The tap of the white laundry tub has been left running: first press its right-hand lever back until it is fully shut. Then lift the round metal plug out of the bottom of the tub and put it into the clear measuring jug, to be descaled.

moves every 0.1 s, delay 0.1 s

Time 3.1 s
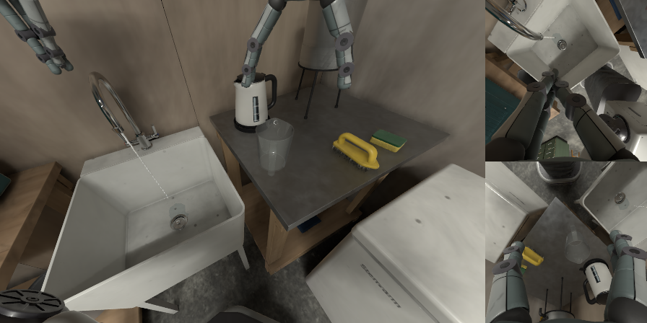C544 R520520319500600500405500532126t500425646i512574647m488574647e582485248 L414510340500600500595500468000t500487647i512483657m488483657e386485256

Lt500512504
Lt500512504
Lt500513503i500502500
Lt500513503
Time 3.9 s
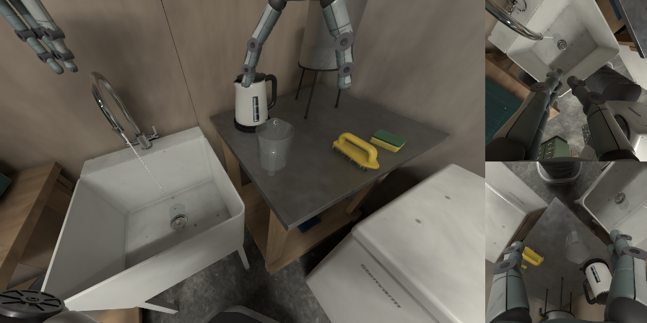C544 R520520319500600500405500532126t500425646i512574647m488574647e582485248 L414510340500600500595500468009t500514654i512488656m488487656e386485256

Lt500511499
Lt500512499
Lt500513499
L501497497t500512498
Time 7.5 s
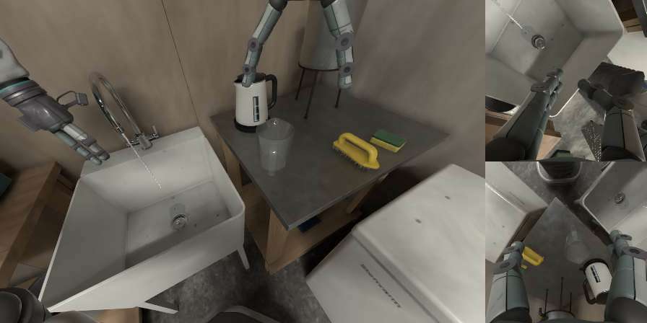C544 R521520319500600500405500532126t500425646i512574647m488574647e582485248 L411563327529595492581471450022t500526643i512488656m488487656e355543253

L539509499504513502500t500501500e504515528
L540507498505513503500t500501501e506512530
L539504497506513504500e507507529
L537502496507513504500e508504529
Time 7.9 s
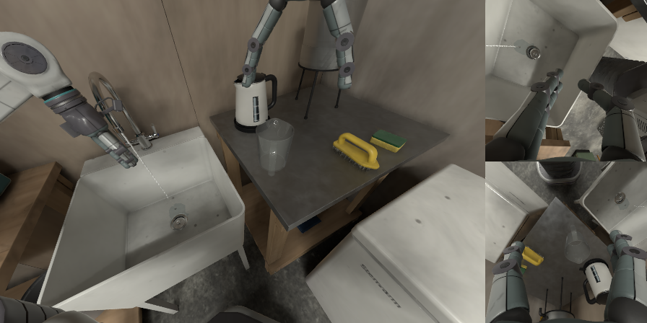C544 R520520319500600500405500532126t500425646i512574647m488574647e582485248 L425567327525597493573477435023t500527644i512488656m488487656e357548265

L535499495507513505500
L533499494507512506500
L530498493508511506500e510495525
Re498500502 L527497493508511507500e510490521
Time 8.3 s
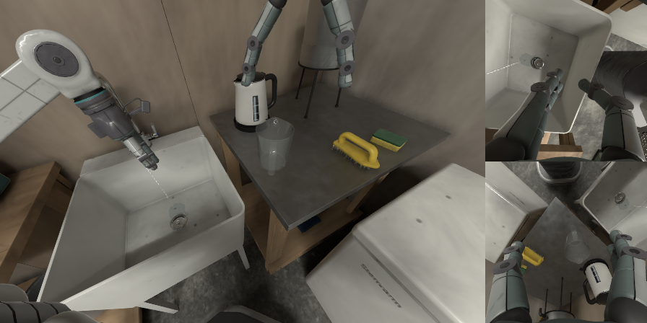C544 R520520319500600500405500532126t500425646i512574647m488574647e582485248 L439567325516599499560490421023t500527644i512488656m488487656e361547275

L523496492508510507500e511488518
L523496492509511508500t500499499e512485519
Re498501502 L520496493509510508500e510484516
L516496493508508507500e509484511
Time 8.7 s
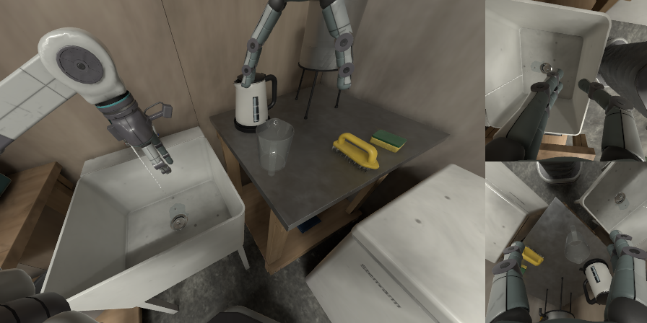C544 R520520319500600500405500532126t500425646i512574647m488574647e582485248 L449567323505599511547507412022t500527644i512488656m488487656e365542283

L513496493508506507500e508485510
L510496494507506507500e508486509
L508497494506505506500e508486507
L507496495506504505500e506488505
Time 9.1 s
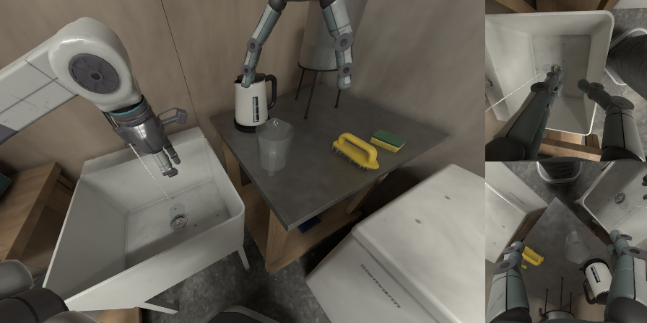C544 R520520319500600500405500532126t500425646i512574647m488574647e582485248 L453566321497598520538520410022t500526643i512488656m488487656e368535286

L506496496506504505500t500501501e505488504
L504498496505503504500e505491503
L503497497504502504500e504490502
L502498497503502503500
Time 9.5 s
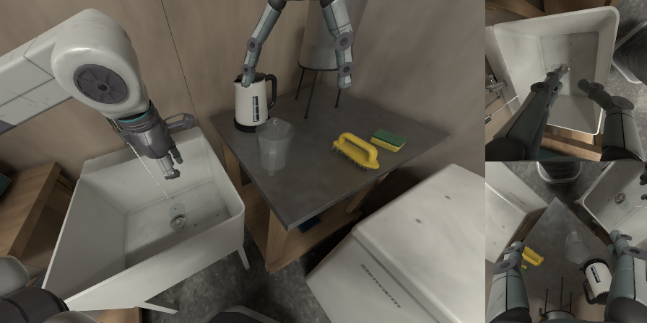C544 R520520319500600500405500532126t500425646i512574647m488574647e582485248 L455565320492596528532529410023t500527644i512488656m488487656e370531287

L502498498
L502498498501501501500
L501498498
hold
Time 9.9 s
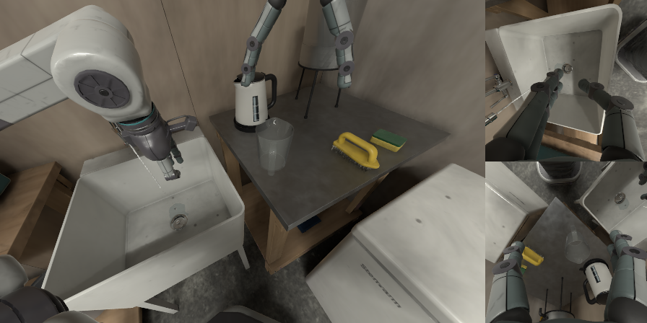C544 R520520319500600500405500532126t500425646i512574647m488574647e582485248 L455565320490595530530532410023t500528644i512488656m488487656e371529287

Lt500499499
hold
hold
L497500505502498502500
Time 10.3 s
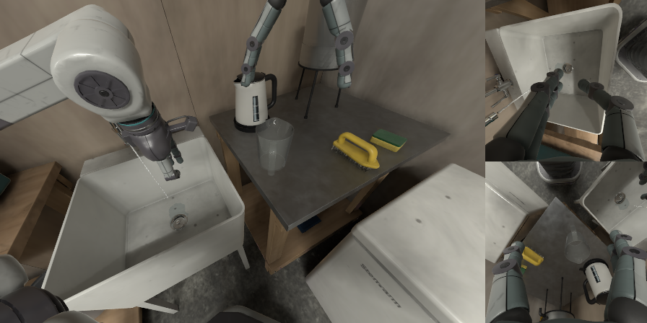C544 R520520319500600500405500532126t500425646i512574647m488574647e582485248 L455565320490595530530532410022t500526643i512488656m488487656e371529287

L492502512504496504500
L486505520507493506500
L482507527509491508500
L480508530510490510500t500501501
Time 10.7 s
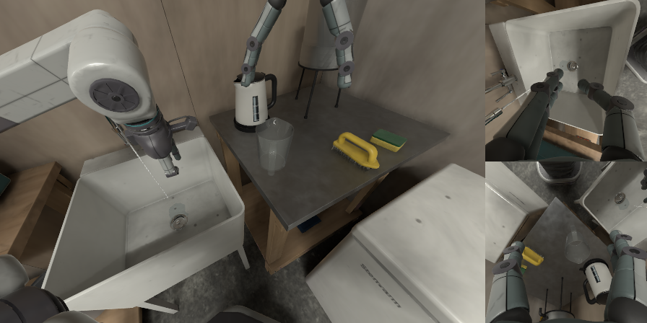C544 R520520319500600500405500532126t500425646i512574647m488574647e582485248 L449567329479590537535543416022t500526643i512488656m488487656e371530288

L479508531511490511500e505495505
L478508532511489511500
L478508532512489511500
L479510532511489511500
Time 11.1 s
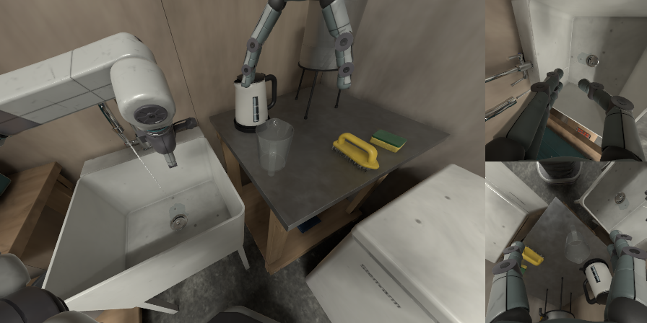C544 R520520319500600500405500532126t500425646i512574647m488574647e582485248 L439572343459579546539560430023t500528644i512488656m488487656e373529291

L480509531511489511500
L480508531511489511500
L480508531512490511500
L480508531512490511500t500499499e515495514
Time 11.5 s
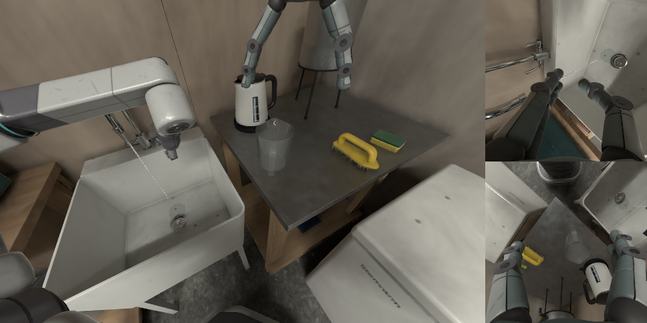C544 R520520319500600500405500532126t500425646i512574647m488574647e582485248 L430576358440563549538576448023t500528644i512488656m488487656e378528295

L479508531511489510500e517494515
L479508532511489510500
L479509532511490511500
L479510532511490511500
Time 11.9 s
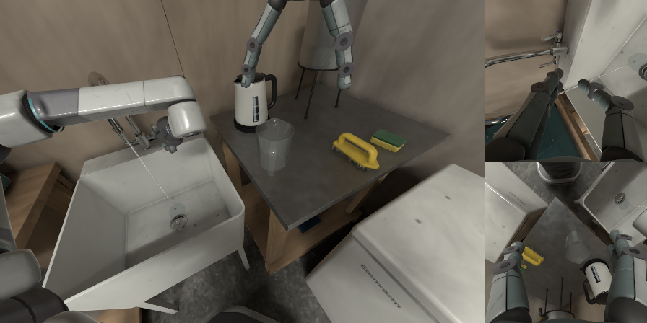C544 R520520319500600500405500532126t500425646i512574647m488574647e582485248 L421579370426548547533587464022t500526643i512488656m488487656e385527302

L478509533512489511500
L477509535511489510500
L475509537511490510500t500501501
L475508535510492509500
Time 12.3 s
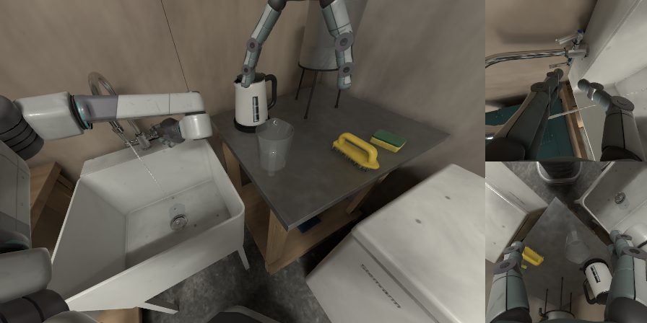C544 R520520319500600500405500532126t500425646i512574647m488574647e582485248 L409584387411525538521597486022t500527644i512488656m488487656e395529310

L477506531507494507500
L480502526504496504500
L482498522
L485495518501500501500
